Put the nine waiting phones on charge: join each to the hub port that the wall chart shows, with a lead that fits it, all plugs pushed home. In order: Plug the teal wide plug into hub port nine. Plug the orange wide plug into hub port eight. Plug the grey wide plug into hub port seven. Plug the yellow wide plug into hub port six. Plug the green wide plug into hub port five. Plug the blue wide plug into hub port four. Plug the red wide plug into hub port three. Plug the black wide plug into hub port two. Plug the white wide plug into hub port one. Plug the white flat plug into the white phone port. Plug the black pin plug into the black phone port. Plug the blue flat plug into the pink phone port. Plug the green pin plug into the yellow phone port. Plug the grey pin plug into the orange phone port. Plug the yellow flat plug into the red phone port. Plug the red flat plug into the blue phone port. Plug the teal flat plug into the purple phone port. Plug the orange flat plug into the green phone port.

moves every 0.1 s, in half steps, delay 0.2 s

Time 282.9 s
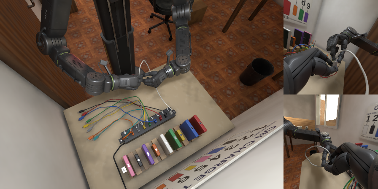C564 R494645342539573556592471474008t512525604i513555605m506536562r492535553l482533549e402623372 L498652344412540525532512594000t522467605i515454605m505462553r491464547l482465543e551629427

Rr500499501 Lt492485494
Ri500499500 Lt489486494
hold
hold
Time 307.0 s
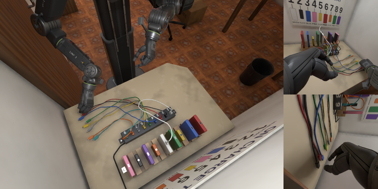C564 R423679316431563465543496410007t512525605i513553605m505537563r492534556l482533550e393620399 L493637356429566476460490591011t513477605i513444605m506464562r491466556l482467550e543635452

hold
R501500502
hold
R501506502
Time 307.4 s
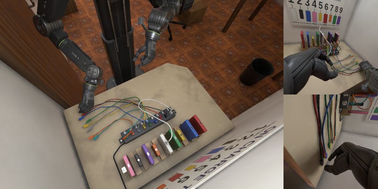C564 R422681317427560466542500409007t512525605i513553605m505537563r492534556l482533550e394621399 L493637356429566476460490591011t513477605i513444605m506464562r491466556l482467550e543635452

R501518502
R502526501
R501526502
R502520501
hold
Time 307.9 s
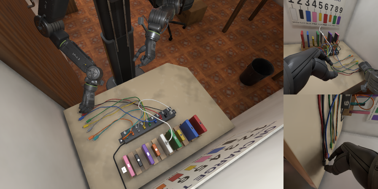C564 R422683317427560466542500409007t512525605i513553605m505537563r492534556l482533550e395622399 L493637356429566476460490591011t513477605i513444605m506464562r491466556l482467550e543635452

R501514504504500499500t500506500i500496500
R501514502i501495500
Rt500506500i501494500
Rt500505500i501493500
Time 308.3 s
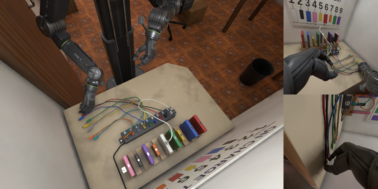C564 R423684317427559465542498409006t513526605i513554606m506537563r492534556l482533550e396623399 L493637357429566476460490591011t513477605i513444605m506464562r491466556l482467550e543635452

Rt500505500i501492500
Rt500505500i501491499
R499518502t501504498i502492497m500500499l500500499
R499520502t501506497i502489496m500500497r500500497l500500498
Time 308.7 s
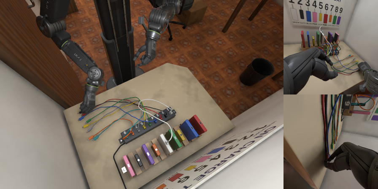C564 R423684317427559466542498409000t512533605i513551607m505537563r492534556l482533550e396623399 L493637357429566476460490591011t513477605i513444605m506464562r491466556l482467550e543635452

R499524502
R497528503t501507498i502487496m500500497l501500498
R497530503i502487497m500500497r500500498l501500498
Rr500500498
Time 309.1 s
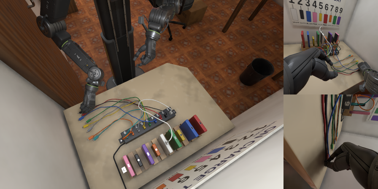C564 R423684317427559465542498409000t512536603i513550606m506537560r492534553l482533549e396623399 L493637357429566476460490591011t513477605i513444605m506464562r491466556l482467550e543635452

Rm500500498r500500498l500500498
Rm500500498r500501498
Rl500501499
Rl500501499
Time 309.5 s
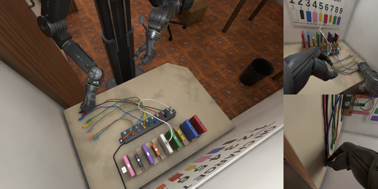C564 R423684317427558465542497409000t511538603i513549607m506537557r492534551l483533546e397623398 L493637357429566476460490591011t513477605i513444605m506464562r491466556l482467550e543635453

Rt502505499i502486496
Rt503511496i504481493
Rt503515493i504477490m500501499r499501498l500501499
R497524503m500501498
R495518504t504515493i505475490l500501498
R495512504t504515494m500500498r500500499
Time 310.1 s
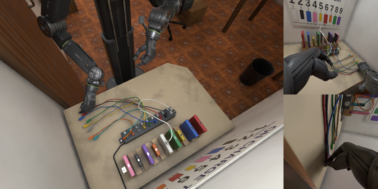C564 R423684317427558465542497409000t511539603i513549607m506537555r492536549l482534545e397623399 L493637357429566476460490591011t513477605i513444605m506464562r491466556l482467550e543635452

R497504503
R497490503e484490496
R495478504504500499500
R497478505r500501499
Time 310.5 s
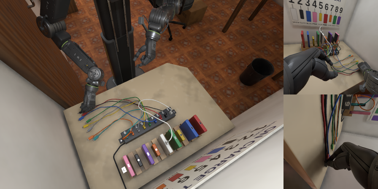C564 R423684317427560466542499409000t511538604i513547606m506538553r491536548l482535543e396623399 L493637356429566476460490591011t513477605i513444605m506464562r491466556l482467550e543635452

Rt503509497i502488496m500500501r500501500
Rm500500502r500500501l500499501
Rt504509497r500499502l500499502
Rm500500502
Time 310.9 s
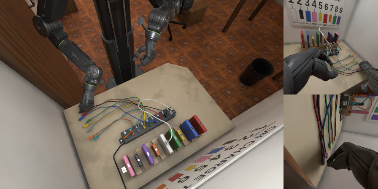C564 R423681317428561467542500409000t510538604i514544606m506538553r492536547l482535543e394621398 L493637356429566476460490591011t513477605i513444605m506464562r491466556l482467550e543635452

hold
Rr500500501
Rt502504498i501494498m500500499r500500499l501500499
Rt502502499i501496499m500499500r500500499l501500500
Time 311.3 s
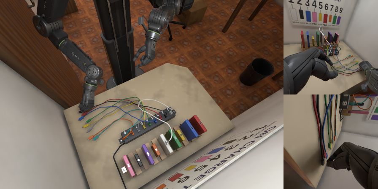C564 R423681317428560467542500409000t511537604i514544606m506537556r492535549l482534545e394621398 L493637356429566476460490591011t513477605i513444605m506464562r491466556l482467550e543635452

Rt502496499i501502500m500499503r500500502l500500501
Rt501490500i499509501m500499506r500500504l500499505
Rt501488500i498514501m500500506r500499503
Rt500491500i498510500r500500502
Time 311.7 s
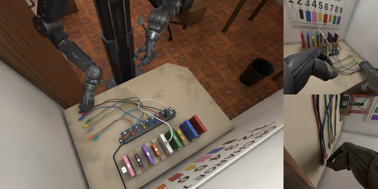C564 R423681317428560467542500409000t512534604i515544606m506536557r492535550l482534545e394621398 L493637356429566476460490591011t513477605i513444605m506464562r491466556l482467550e543635452

Rr500500502
Rt500499500i500501498l500500501
hold
Rr500499501
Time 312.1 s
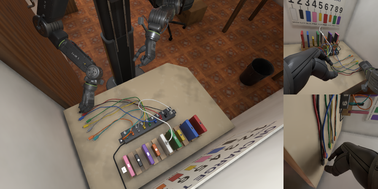C564 R423681317428560467542500409008t512524604i513554606m506537562r492535553l482533549e394621398 L493637356429566476460490591011t513477605i513444605m506464562r491466556l482467550e543635452

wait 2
R500498500t501501500i500498500r500500501
R501498498t501506499i501493498m500500499r500500499l501500499
R501498496t500501500i500499500m499500500r500500501l501500500
Ri500503500m500500501
Ri499504501m500500501
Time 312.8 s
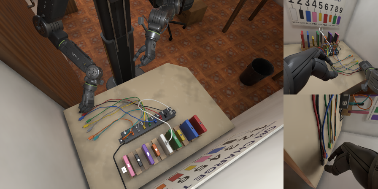C564 R423681317428560467542500409004t513527604i513550605m506537562r492534555l482533549e394621398 L493637356429566476460490591011t513477605i513444605m506464562r491466556l482467550e543635452

R501500502
hold
hold
R501512504500502500500
R501522504
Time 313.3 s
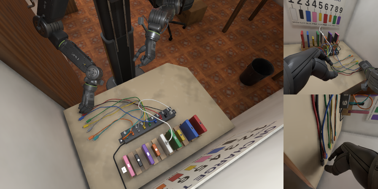C564 R423681317428560467542500409007t512526604i513554606m505537563r492534556l483533550e394621398 L493637356429566476460490591011t513477605i513444605m506464562r491466556l482467550e543635452

R501528502
R501524502
hold
R499516504t500504500i500496500
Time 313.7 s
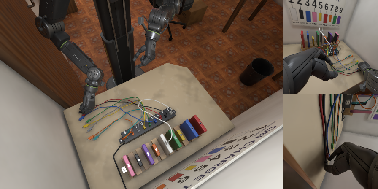C564 R423684316427560467541500409007t512526604i513553605m505537563r492534556l483533550e396622398 L493637356429566476460490591011t513477605i513444605m506464562r491466556l482467550e543635452

Ri501495500
Rt500504500i501494500
Rt500504500i501493499
Ri501492499
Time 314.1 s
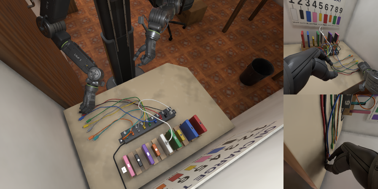C564 R423684317427559466541498409004t513529604i512553606m505537563r492534556l483533550e396623398 L493637357429566476460490591011t513477605i513444605m506464562r491466556l482467550e543635452

Rt500503500i501491499
Rt500503500
Rt500504500i501491498
Rt500503500i501492498
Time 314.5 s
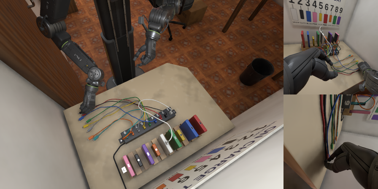C564 R423684317427559466541498409000t513532604i513551607m505537563r492534556l483533550e396623398 L493637357429566476460490591011t513477605i513444605m506464562r491466556l482467550e543635452

R498520501504500499500t501503499i502488497m500500499r500500499
R497524503t501505498i503486496m500500497r500500497l500500498
R497528503t501506498i503485496
R497530503m500500497l500500498
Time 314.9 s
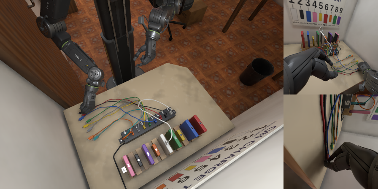C564 R423684317427559466541498409000t512533605i513550607m505537562r492534555l483533550e396623398 L493637357429566476460490591011t513477605i513444605m506464562r491466556l482467550e543635452

Rm500500497r500500498l500500498
R497530503r500500498
hold
Rm500500498r500501498l500501498
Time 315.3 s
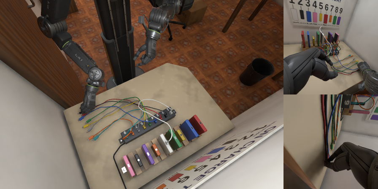C564 R423684316427558465541496409000t511535604i513549607m505537558r492534552l482533547e397623398 L493637357429566476460490591011t513477605i513444605m506464562r491466556l482467550e543635452

hold
Rt502504498i502485495
Rt503509496i504480492
Rt504513494i505475490m500501499r500501498l500500499
R495524505m500501498l500501499
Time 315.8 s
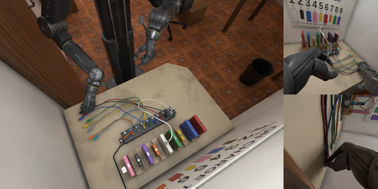C564 R423684316427558465541496409000t511537603i513549607m505537556r492535550l482534545e397623398 L493637357429566476460490591011t513477605i513444605m506464562r491466556l482467550e543635452

R495518505l500501499
R497512505m500500498r499501499l500501499
R497504505
R495490505
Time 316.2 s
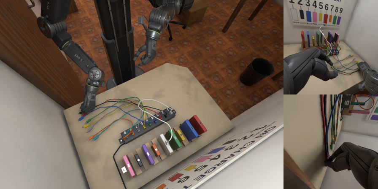C564 R423684316427559465541497409000t511538603i513548606m505538554r492536548l482535544e397623398 L493637357429566476460490591011t513477605i513444605m506464562r491466556l482467550e543635452

R495478505
R497478505r500500499
Rt503514494
hold
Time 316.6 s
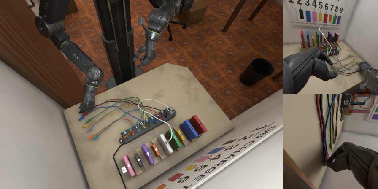C564 R423682317427560467541499409000t511537603i514542605m505538553r491536548l482535543e395622399 L493637356429566476460490591011t513477605i513444605m506464562r491466556l482467550e543636452

hold
hold
hold
hold
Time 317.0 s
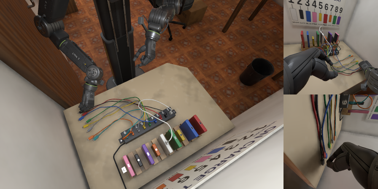C564 R423681317427560467541500409000t510537603i514542605m505538553r491536547l482535543e395622399 L493637356429566476460490591011t513477605i513444605m506464562r491466556l482467550e543635452

Rt503509496i503487494m500501499r500501499l500500499
Rt503503498i502493497m500500501r500500501l500499500
Rt502494500i501504500m500499506r500500503l500499503
Rt501488501i499512501m500499507r500497505l501498505
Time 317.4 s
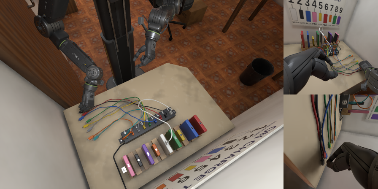C564 R423681317427560467541500409000t510536603i514542605m505538552r491537547l481535543e395622399 L493637356429566476460490591011t513477605i513444605m506464562r491466556l482467550e543635452

Rt500488501i499512501r500498507l501498506
Rt500492501m500500505
Rt500498501i499503500m500500502
Rm500500502l500500501
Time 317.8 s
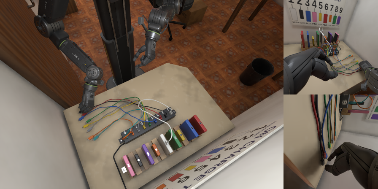C564 R423681317427560467541500409007t512525604i514553606m505537559r491534553l482533548e395622399 L493637356429566476460490591011t513477605i513444605m506464562r491466556l482467550e543635452

Ri499499499r500500501
hold
hold
Rt501501500
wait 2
R501500502500498500500
R502500499500496500500
hold
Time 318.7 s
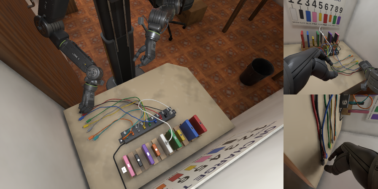C564 R423681317427560467541500409008t513525605i513554605m506537562r491534555l482533550e395622399 L493637356429566476460490591011t513477605i513444605m506464562r491466556l482467550e543635452

hold
R501498502
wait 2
R501510502
R501522502
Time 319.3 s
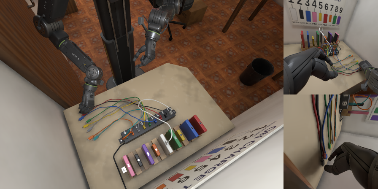C564 R423681316428560466543500410008t513525605i513554605m506537562r491534555l482533550e394621398 L493637356429566476460490591011t513477605i513444605m506464562r491466556l482467550e543635452

R501528502
R501524504501498502500
R501514504
Rt500503500i500500501
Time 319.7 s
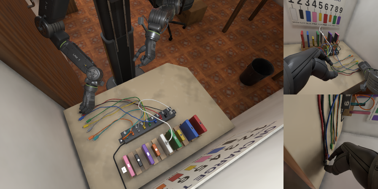C564 R423684316428560466543500409007t513525605i513554605m506537562r491534555l482533550e395622398 L493637356429566476460490591011t513477605i513444605m506464562r491466556l482467550e543635452

R501514502t500505500i501497501
R500514500504500499500t500505500i501496500
Rt500505500i501494500
Rt500505500i501493500
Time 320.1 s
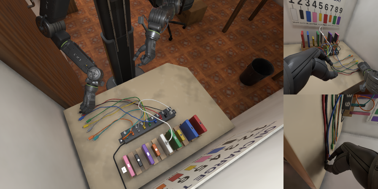C564 R423684317427559464543499410005t513528605i512554606m506537562r491534555l482533550e396623398 L493637357429566476460490591011t513477605i513444605m506464562r491466556l482467550e543635452

R499514502t500505500i501493500
Rt500505500i502491499
Rt500503499i501492498
Rt501505497i502488496m500500498r500500498l500501498
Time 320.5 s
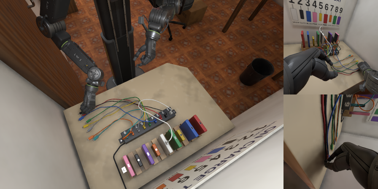C564 R423684317427559464543498410000t513533605i513551607m506537562r491534555l482533550e396623398 L493637357429566476460490591011t513477605i513444605m506464562r491466556l482467550e543635452

R499518502i502489496m500500497l501500498
R497522503r500500497l501500498
R497526505i502491497m500500497l501500498
R496528507i502492497r500500498
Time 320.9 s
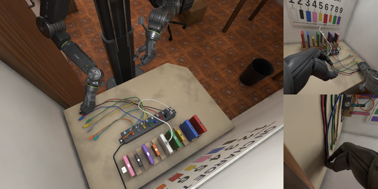C564 R423684316428559464543498410000t512534604i513548607m506537560r491534554l482533548e396623398 L493637356429566476460490591011t513477605i513444605m506464562r491466556l482467550e543635452

R496530507
Ri502491497m500500498r500501498l500501499
hold
hold
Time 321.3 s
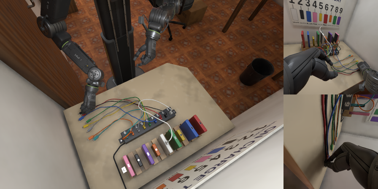C564 R423684316427558464543497410000t512536603i513548606m506537557r492534552l482533547e397623398 L493637357429566476460490591011t513477605i513444605m506464562r491466556l482467550e543635452

Rt502507498i502487495l500500499
R495528505t503512495i504481491m500500499r500501498
R495524505t503514495i504480491m500500498l500500498
R495518505t503515494i504477490r500501498
R495512504m500501498r500501498e493494496
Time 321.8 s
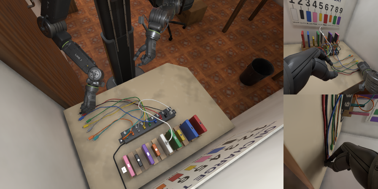C564 R424684316427558463543497410000t511538602i513549607m506537555r492535549l482534545e397623398 L493637357429566476460490591011t513477605i513444605m506464562r491466556l482467550e543635452

R495504504l500501499e490492494
R495490504
R495478505
R497478505i503480491
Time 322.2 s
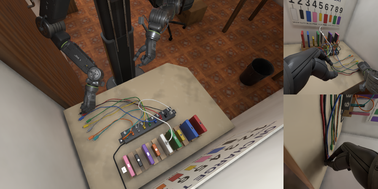C564 R423684316428559464543499410000t512539603i513547606m506538553r492536547l482535543e396623398 L493637356429566476460490591011t513477605i513444605m506464562r491466556l482467550e543635452

hold
hold
hold
hold
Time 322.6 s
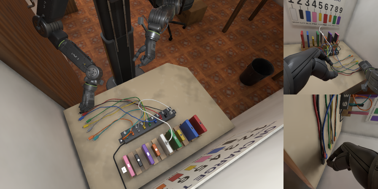C564 R423681317428560466543500410000t511540602i515544606m506538553r492536547l482535543e394621398 L493637356429566476460490591011t513477605i513444605m506464562r491466556l482467550e543635452

hold
hold
Rt502503499i501491497m500500498r500501498l500501498
Rt502501499i501493497m500500499r500500499l500500499
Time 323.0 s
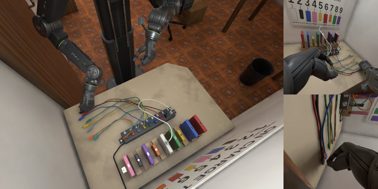C564 R423681317428560466543500410000t511539602i515544606m506538553r492536547l482535543e394621398 L493637356429566476460490591011t513477605i513444605m506464562r491466556l482467550e543635452

Rt502495500i500500499m500499503r500499501l500500501
Rt501489500i499508500m500499507r500496505l501497505
Rt501487501i499511501m500497508r500497506l501498505
Rt500490501i499509501m500499506r500499507
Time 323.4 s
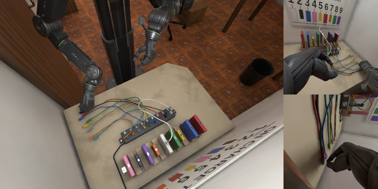C564 R423681317428560466543500410000t512535603i515545605m506537554r492536547l481535543e394621398 L493637356429566476460490591011t513477605i513444605m506464562r491466556l482467550e543635452

Ri499504500m500500502l500500502
Rt500499501m500501501
Rm500501501l500500501
Rl500500501
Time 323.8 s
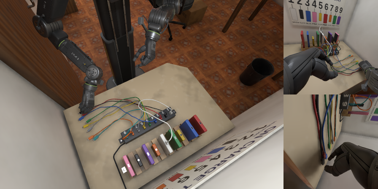C564 R423681317428560466543500410009t512524604i513554606m506536561r492534555l482533548e394621398 L493637356429566476460490591011t513477605i513444605m506464562r491466556l482467550e543635452

Rl500500501
Rt500501500l500500501
hold
Rl501500501
R502500501500498500500
R504500499500494500500
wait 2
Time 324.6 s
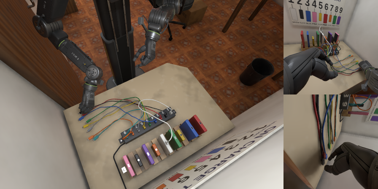C564 R423681317428560465544500410008t512525604i513555606m506537562r492534555l482533550e394621398 L493637356429566476460490591011t513477605i513444605m506464562r491466556l482467550e543635452

hold
hold
R502510501
R502522501
R502528501
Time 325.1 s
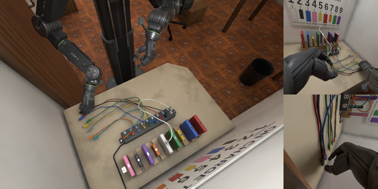C564 R423681316429560464545500411008t512525604i513555606m506537562r492534555l482533550e393621398 L493637356429566476460490591011t513477605i513444605m506464562r491466556l482467550e543635452

R501524504
R501516504
Rt500503500i500497500
Rt501505500i501495500
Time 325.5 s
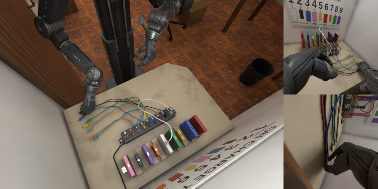C564 R424684316428559463545500411008t512525604i513554606m506537562r492534555l482533550e395622397 L493637356429566476460490591011t513477605i513444605m506464562r491466556l482467550e543635452

Ri501494500
R499514502504498499500t500505500i501493500
R499514502t500504500i501492500
Rt500504500i502491499
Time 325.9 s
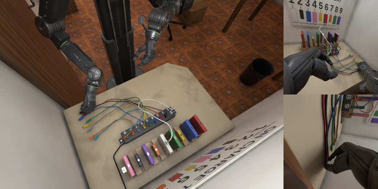C564 R424684316428559463545499411004t513529605i512554606m506537562r492534555l482533550e395622397 L493637357429566476460490591011t513477605i513444605m506464562r491466556l482467550e543635452

Rt500505500i502490498
R499518502t500501499
R499522502t501505498i503486496m500500499r500500499l500500499
R497526503t501506498i502485496m500500497r500500497l500500498
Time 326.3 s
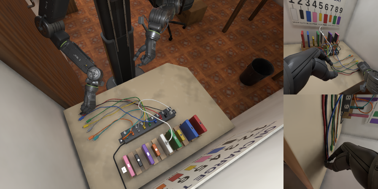C564 R424684316429559462546498411000t512533605i512552607m506537562r492534555l482533550e395622398 L493637357429566476460490591011t513477605i513444605m506464562r491466556l482467550e543635452

R497530503t501506498
Rm500500497l500500498
Ri503485496m500500497r500500498l500500498
Rr500500498
